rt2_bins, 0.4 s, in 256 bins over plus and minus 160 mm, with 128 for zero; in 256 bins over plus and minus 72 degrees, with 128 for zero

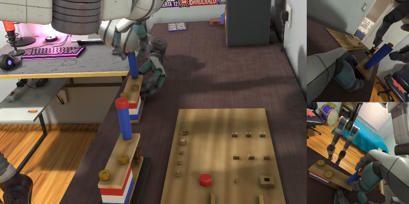R 574 194 184, 0 2 -100, -99 14 1, 41, tips 21 27 153, 33 88 154, 9 88 154. L 581 199 44, -69 -61 -38, -67 74 1, 37, tips 22 -28 153, 31 -85 154, 5 -87 154. Base. Camera 666 -1069 634, -2 89 -46, 100 -2 -10

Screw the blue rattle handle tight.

0 128 129 128 128 128 180 168 128 128 128 128 128 128 128 128 128 128 128 128 128 128 128 206 128 128 128 128 128 128 128 128 128 128 128 128
